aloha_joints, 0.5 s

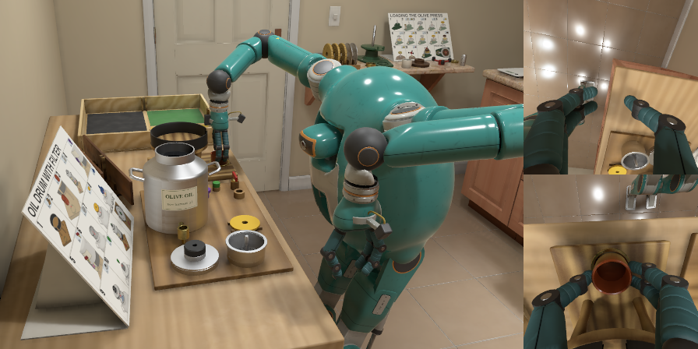R joints 74 94 -70 128 93 -75 -39, 350 -326 49, 0 1 -100, -1 100 1, 45, tips 0 -31 145, 12 31 147, -12 31 147. L joints 89 126 -81 127 -72 80 27, 268 464 139, 0 0 -100, 99 12 0, 37, tips 0 28 146, 12 -27 147, -12 -27 147. Torso joints 473. Base. Camera 660 1165 683, -27 -87 -42, -96 28 4
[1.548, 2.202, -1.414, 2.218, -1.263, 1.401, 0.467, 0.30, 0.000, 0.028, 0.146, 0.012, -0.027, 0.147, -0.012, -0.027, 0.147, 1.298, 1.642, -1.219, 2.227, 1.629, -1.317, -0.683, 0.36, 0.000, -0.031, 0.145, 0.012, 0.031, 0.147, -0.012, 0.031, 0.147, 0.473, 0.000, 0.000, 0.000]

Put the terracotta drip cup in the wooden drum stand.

[1.549, 2.203, -1.414, 2.218, -1.263, 1.401, 0.467, 0.30, 0.000, 0.028, 0.146, 0.012, -0.026, 0.147, -0.012, -0.026, 0.147, 1.297, 1.642, -1.218, 2.228, 1.629, -1.317, -0.679, 0.40, 0.000, -0.034, 0.145, 0.012, 0.034, 0.147, -0.012, 0.035, 0.147, 0.473, 0.000, 0.000, 0.000]
